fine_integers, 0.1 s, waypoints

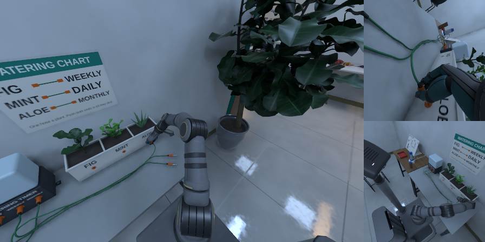R 551 -98 53, 38 1 -92, -2 100 0, 8, tips 12 28 105, 18 48 106, 3 50 106. Base. Camera 5 102 688, 59 -50 -63, -65 -76 0
55134,-9827,5259,-339,27516,54,848,1240,2755,10482,1805,4769,10557,280,4958,10553,0,0,0

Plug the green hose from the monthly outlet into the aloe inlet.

55738,-9840,5240,-305,27584,48,0,1234,3867,10167,1743,4020,10267,316,4529,10394,4,-60,0
